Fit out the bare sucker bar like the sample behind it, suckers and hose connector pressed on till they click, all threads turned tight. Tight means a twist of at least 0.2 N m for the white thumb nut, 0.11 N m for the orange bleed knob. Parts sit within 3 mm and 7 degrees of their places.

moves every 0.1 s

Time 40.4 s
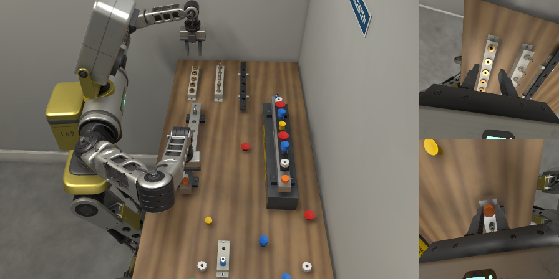C545 R474765461500600500400500509024e464688393 L478749633500600500600500493044e407706629

R501500500500556500500
R501500500500556500500e500497501
R501500500500556500500
R501500500500556500500
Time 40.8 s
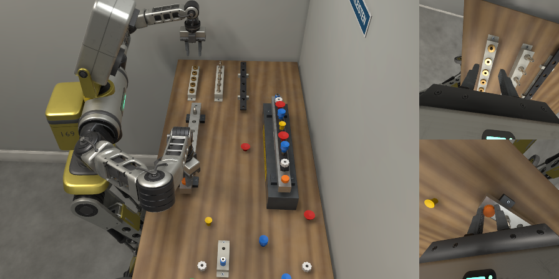C545 R474765461500600500439500579024e464688393 L478749633500600500600500493044e407706629

R501499500500557500500e500498501
R501499500500557500500
R501499500500556500500e499495500
R501499500500556500500
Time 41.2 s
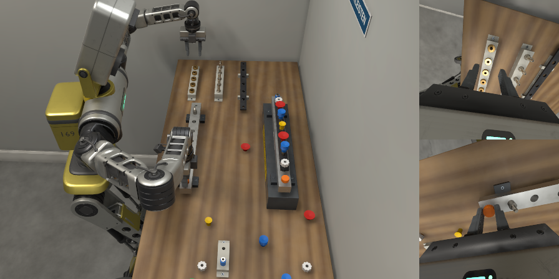C545 R474765461500600500517500599024e464687393 L478749633500600500600500493044e407706629

R501499500500556500500
R501499500500556499500
R501499500500556499500e500497502
R501499500500556500500
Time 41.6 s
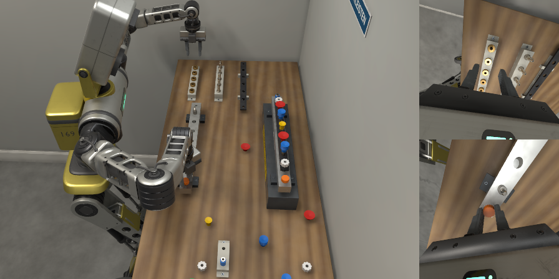C545 R474765461500600500584500555024e464687393 L478749633500600500600500493044e407706629

R501499500500552500500
R501499500500533499500
R501499500500513500500
Re500497502
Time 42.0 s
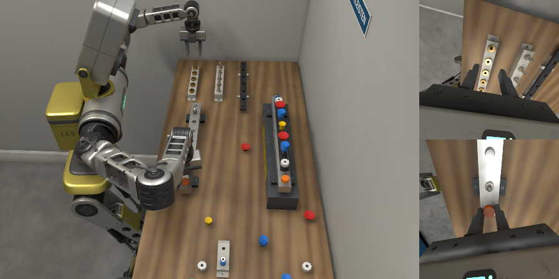C545 R474765461500600500598500517024e464687393 L478749633500600500600500493044e407706629

hold
hold
R501499500500499499510
hold
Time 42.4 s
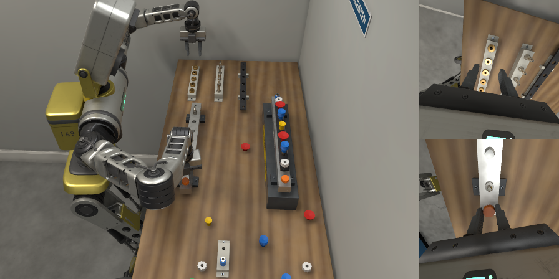C545 R475765461501600500598499518034e464686394 L478749633500600500600500493044e407705629

hold
hold
R499500500500496501500
R499500500500477501500
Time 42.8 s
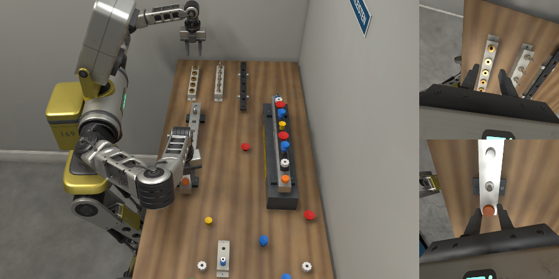C545 R475765461500600500597500524034e464686394 L478749633500600500600500493044e407705629

R500500500500457500500
R500500500500446499500e500500500
R500500500500444500500
R500500500500444500500
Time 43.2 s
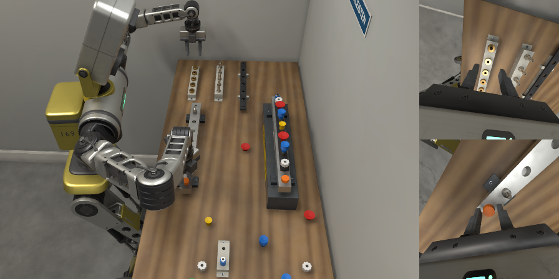C545 R474765461500600500553500585034e464687393 L478749633500600500600500493044e407705629

R500500500500444500500e500501500
R500500500500444500500
R500500500500444500500
R500500500500444500500e500501500
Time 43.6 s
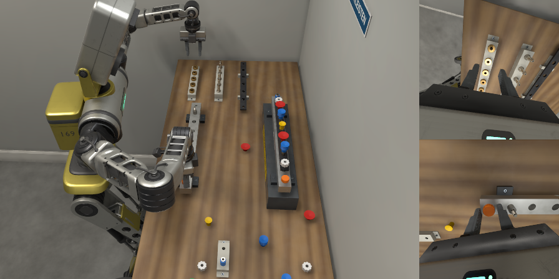C545 R475765461500600500473500596034e464688393 L478749633500600500600500493044e407705629

R500500500500444500500
R500500500500444500500
R500500500500444500500e500501499
R500500500500444500500
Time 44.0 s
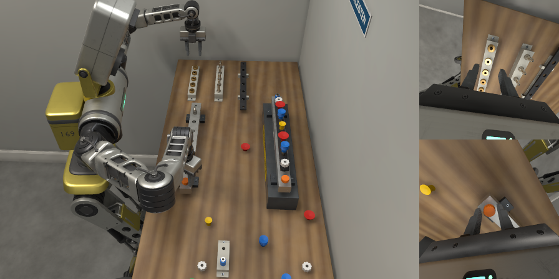C545 R475765461500600500411500546034e464688393 L478749633500600500600500493044e407705629

R500500500500444500500
R500500500500444500500e499500498
R500500500500444500500
R500500500500444500500
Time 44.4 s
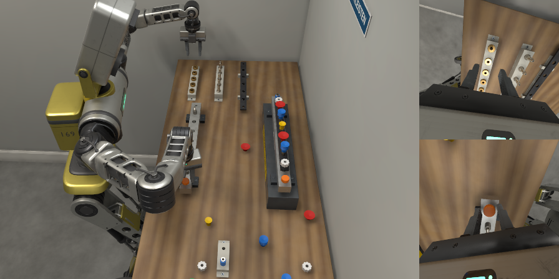C545 R474765461500600500406500466034e464689393 L478749633500600500600500493044e407706629

R500500500500444500500e500501499
R500500500500444500500
R500500500500444500500
R500501500500445500500e500500500
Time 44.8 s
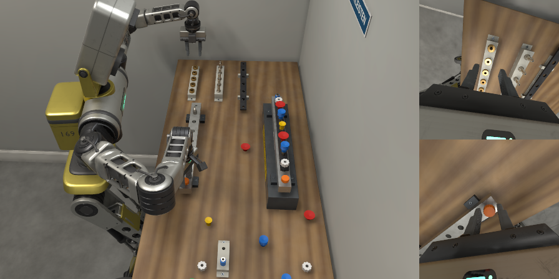C545 R474765461500600500461500408034e464690392 L478749633500600500600500493044e407705629

R500500500500445500500
R500499500500444500500
R500500500500447500500
R500500500500467500500
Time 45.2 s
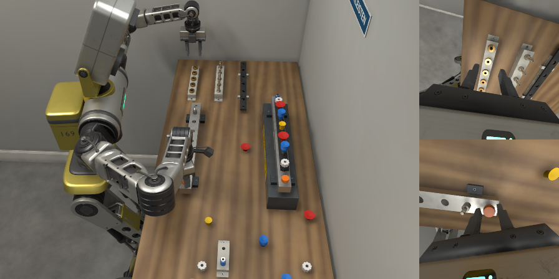C545 R474765461500600500536500407034e464691392 L478749633500600500600500493044e407705629

R500500500500488500500e500497502
hold
R500500500500500500466
hold
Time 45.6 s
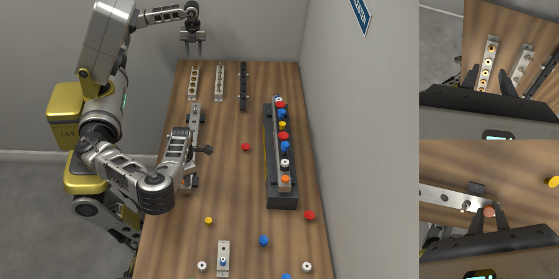C545 R474765461500600500540500408024e464690392 L478749633500600500600500493044e407705629

hold
hold
R500500500500504500500
R500500500500521500500
R500500500500539500500
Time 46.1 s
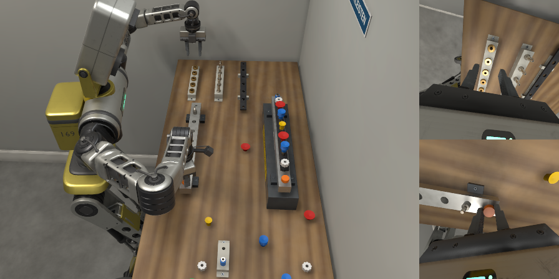C545 R474765461500600500528500404024e464690392 L478749633500600500600500493044e407705629

R500500500500548500500
R500500500500549500500e500497501
R500500500500550500500
R500500500500550500500
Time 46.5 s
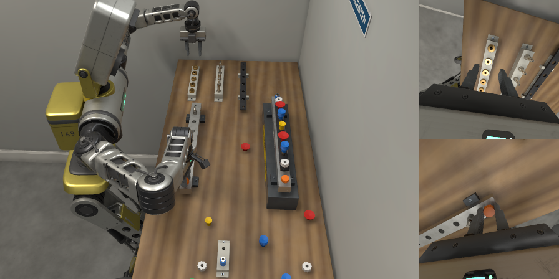C545 R474765461500600500458500409024e464690392 L478749633500600500600500493044e407706629

R500500500500550500500e500498501
R500500500500550500500
R500500501500550500500
R500500501500550500500e501498501
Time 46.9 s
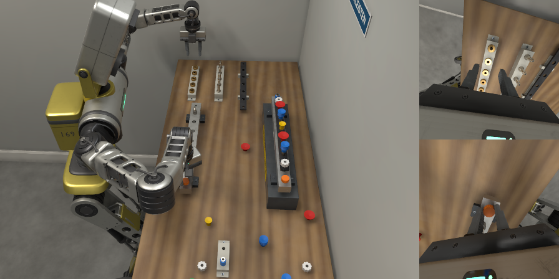C545 R474765461500600500408500461024e464689392 L478749633500600500600500493044e407706629

R500500501500551500500
R500500501500551500500
R501500501501550500500e499496500
R501500501501550500500
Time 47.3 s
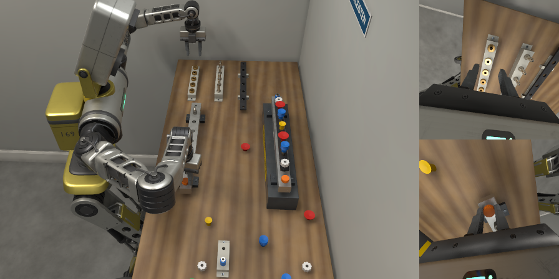C545 R474765461500600500406500533024e464688393 L478749633500600500600500493044e407706629

R501500501500550500500
R501500501500547500500
R501500500500531500500
hold
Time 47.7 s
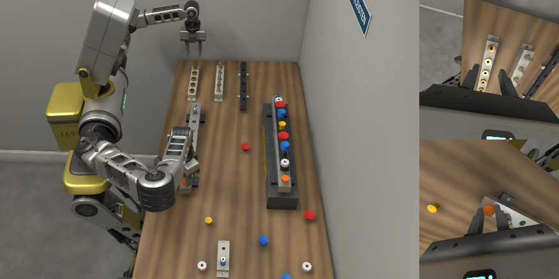C545 R475765461500600500441500581024e464688393 L478749633500600500600500493044e407706629

R500500500500504500500
R500500500500501500500
R500500500500501500513
hold
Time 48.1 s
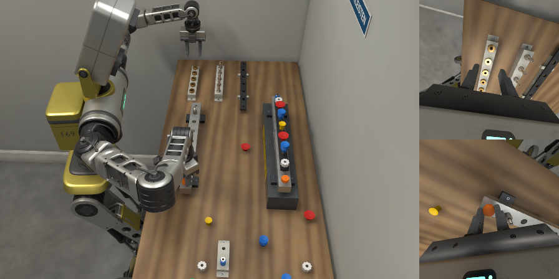C545 R475765461500600500444500583036e464688393 L478749633500600500600500493044e407706629

hold
hold
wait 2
R500494500
R500489498500499500500
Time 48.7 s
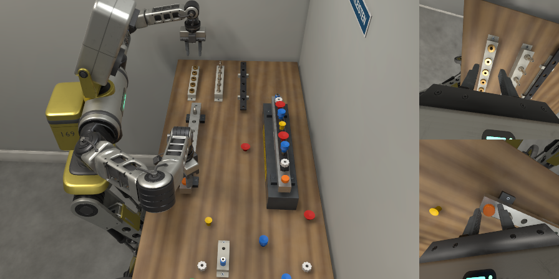C545 R475764461500600500444500583037e464688393 L478749633500600500600500493044e407706629

R504487490501495498500
R510489479503491496500
R516494467505488495500e460510465
R520499458506485494500
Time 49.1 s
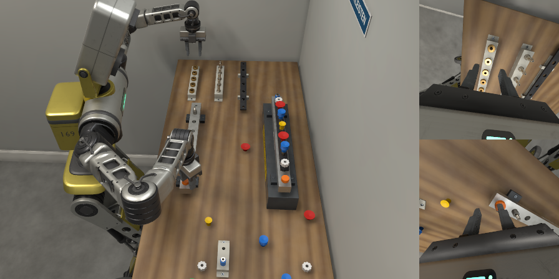C545 R478760453504600504435500576037e453690383 L478749633500600500600500493044e407706629

R522502454506483493500
R522503452506483494500
R521503453507483494500
R521503453508482494500
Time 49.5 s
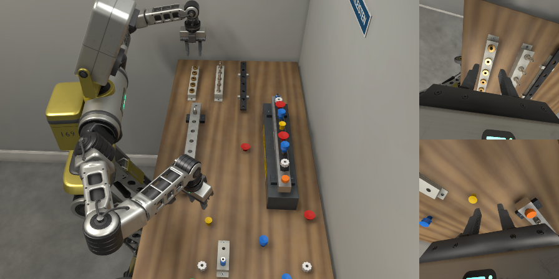C545 R488761433511598517419499558037e432701371 L478749633500600500600500493044e407706629

R521503453508482495500
R521502454507482496500
R520502454508482496500
R520502454508482496500
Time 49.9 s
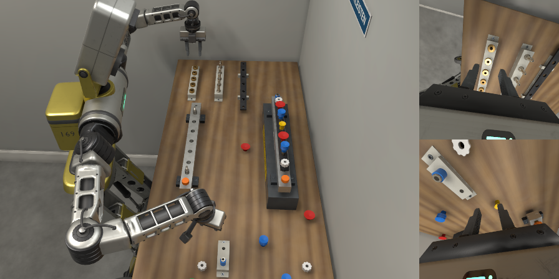C545 R496762413511594532406499535037e423706370 L478749633500600500600500493044e407706629

R520503454508483497500
R519504456508483497500
R515508463507485498500
R511512473506489499500
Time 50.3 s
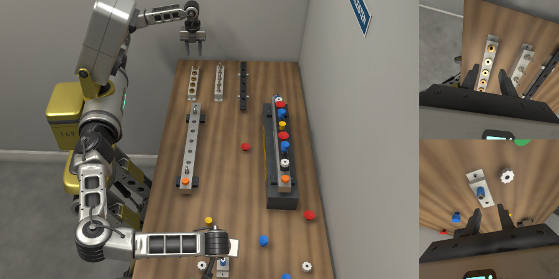C545 R504764394505589545401500512037e429705371 L478749633500600500600500493044e407706629

R506516485503494499500
R502519495
R500517499
R500512500
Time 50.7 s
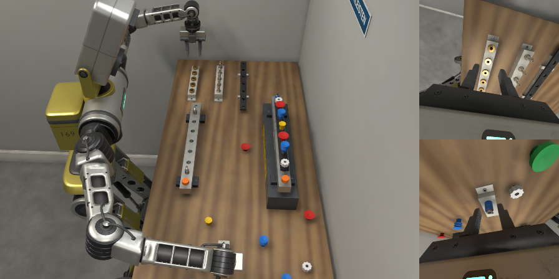C545 R505771391503588548400500506037e434705372 L478749633500600500600500493044e407706629

R500506500
hold
hold
R500500500500500500463
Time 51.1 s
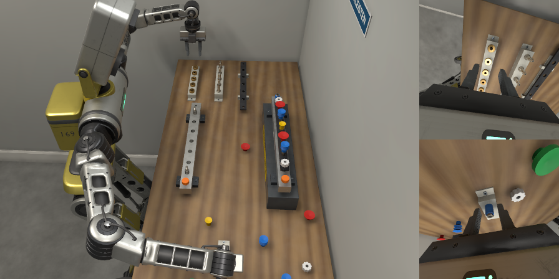C545 R505773391503588548400500507037e434705372 L478749633500600500600500493044e407706629

hold
hold
hold
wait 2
R500490500
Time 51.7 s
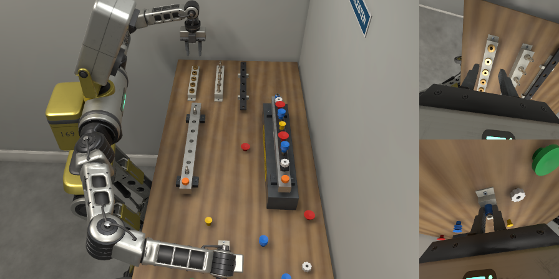C545 R505772391503588548400500507016e434705372 L478749633500600500600500493044e407706629

R500480502
R498479511
R497483523
R495487537
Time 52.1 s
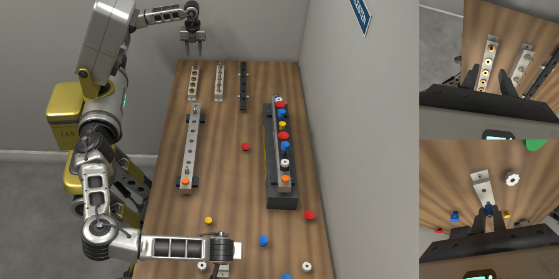C545 R504764397503588548400500507016e431705371 L478749633500600500600500493044e407706629

R493490548
R492492553
R492493554e504496502
R492494553e510493504
